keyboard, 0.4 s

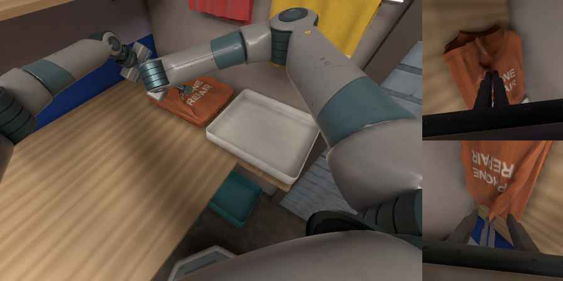R -165 439 623, -9 63 77, -51 64 -58, 66. L -209 465 696, 42 77 49, 50 -64 58, 5. Base. Head -20 52. Camera 1405, 0 79 61, 100 0 0

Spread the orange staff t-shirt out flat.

R> a10 f32 w18 q1 L> x2
